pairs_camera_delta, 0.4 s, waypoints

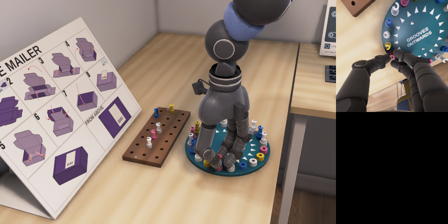R 115 98 767, 5 84 54, 83 -34 45, 1, tips 0 -14 176, 15 12 179, -15 7 176. Base. Camera 538, -5 -85 -53

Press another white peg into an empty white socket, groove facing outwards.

position x=+0 y=+0 z=+0 grip=+19 thumb thumb_x=+0 thumb_y=-8 thumb_z=+0 index index_x=+0 index_y=+9 index_z=-1 middle middle_x=+0 middle_y=+13 middle_z=+2 | base forward=+0 left=+0 turn_left=+0.0
